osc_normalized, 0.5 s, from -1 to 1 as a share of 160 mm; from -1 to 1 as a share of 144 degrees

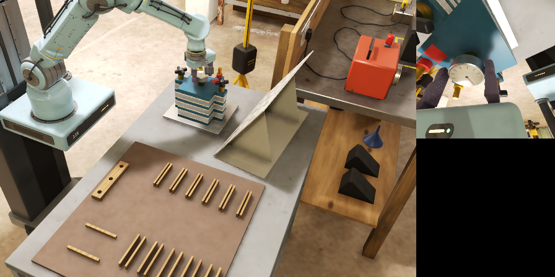R 531 221 178, 0 0 -100, -40 -92 0, 62. Base. Camera 1027 -869 962, -28 69 -66, 91 40 4

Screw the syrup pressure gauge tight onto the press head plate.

[0.000, 0.000, 0.000, 0.000, 0.000, 0.001, -0.24, 0.000, 0.000, 0.000]
